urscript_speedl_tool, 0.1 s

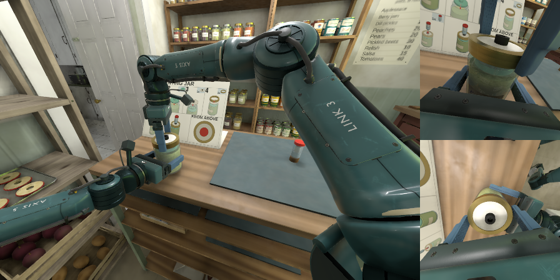R -147 225 405, -1 100 0, 10 0 -99, 92. L -145 290 408, 42 15 90, 91 0 -42, 87. Base. Head -24 29. Camera 344, 0 49 87, 100 0 0

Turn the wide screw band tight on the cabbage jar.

speedl(in_tool([0.000, 0.000, 0.000, 0.00, 0.00, 0.00]), a=5) # right
rq_move(22) # right
speedl(in_tool([0.000, 0.000, 0.000, 0.00, 0.00, 0.00]), a=5) # left
rq_move(77) # left
set_base([0.000, 0.000, 0.00])
set_head([0.00, 0.00])
